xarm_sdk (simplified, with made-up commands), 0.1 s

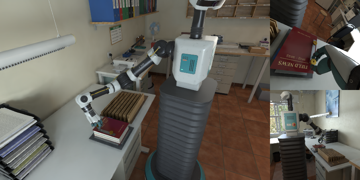R 379 -493 115, -7 -10 -99, 11 99 -10, 18, tips 15 30 124, 24 64 125, 6 63 125, -10 43 56, -22 42 51. Base. Camera 882 179 864, -71 -48 -51, -54 84 -4
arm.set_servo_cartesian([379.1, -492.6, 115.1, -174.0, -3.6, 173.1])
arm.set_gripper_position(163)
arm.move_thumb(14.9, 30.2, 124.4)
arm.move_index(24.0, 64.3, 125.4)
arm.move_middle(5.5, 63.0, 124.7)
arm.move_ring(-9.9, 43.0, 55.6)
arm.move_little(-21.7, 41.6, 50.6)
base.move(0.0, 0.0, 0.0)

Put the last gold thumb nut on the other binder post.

arm.set_servo_cartesian([379.4, -473.0, 116.0, -177.7, -1.8, 183.8])
arm.set_gripper_position(30)
arm.move_thumb(15.9, 43.0, 120.5)
arm.move_index(22.7, 55.6, 123.2)
arm.move_middle(5.5, 58.2, 122.9)
arm.move_ring(-10.1, 42.9, 55.5)
arm.move_little(-21.4, 41.6, 50.7)
